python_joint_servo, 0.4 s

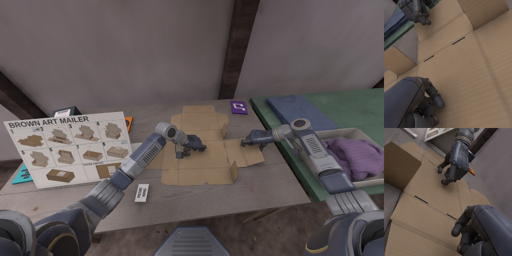R joints 59 55 -70 57 103 -85 -92, 502 -289 26, 5 25 -97, 17 95 26, 29, tips 16 17 107, 16 78 107, 6 43 74, -10 40 66, -21 40 59. L joints 20 38 -57 78 54 -70 -39, 488 -12 -1, 1 0 -100, -29 96 -1, 29, tips 16 -16 107, 16 -78 108, 6 -43 74, -10 -40 66, -21 -39 60. Torso joints 562. Base. Head 0 48. Camera 110 0 622, 67 0 -74, 0 -100 0
right.servo_j([1.036, 0.967, -1.220, 0.991, 1.798, -1.486, -1.606])
right.gripper.move(0.029)
right.move_thumb(0.016, 0.017, 0.107)
right.move_index(0.016, 0.078, 0.107)
right.move_middle(0.006, 0.043, 0.074)
right.move_ring(-0.010, 0.040, 0.066)
right.move_little(-0.021, 0.040, 0.059)
left.servo_j([0.341, 0.655, -0.986, 1.369, 0.934, -1.217, -0.681])
left.gripper.move(0.029)
left.move_thumb(0.016, -0.016, 0.107)
left.move_index(0.016, -0.078, 0.108)
left.move_middle(0.006, -0.043, 0.074)
left.move_ring(-0.010, -0.040, 0.066)
left.move_little(-0.021, -0.039, 0.060)
torso.move(0.562)
base.move(0.000, 0.000, 0.000)
head.move(0.000, 0.839)

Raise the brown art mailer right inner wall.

right.servo_j([1.053, 1.006, -1.189, 1.173, 1.879, -1.488, -1.416])
right.gripper.move(0.028)
right.move_thumb(0.015, 0.016, 0.107)
right.move_ring(-0.010, 0.041, 0.066)
left.servo_j([0.339, 0.643, -0.992, 1.349, 0.932, -1.202, -0.694])
left.gripper.move(0.032)
left.move_thumb(0.017, -0.016, 0.107)
left.move_index(0.015, -0.081, 0.109)
left.move_middle(0.006, -0.043, 0.075)
head.move(-0.002, 0.838)
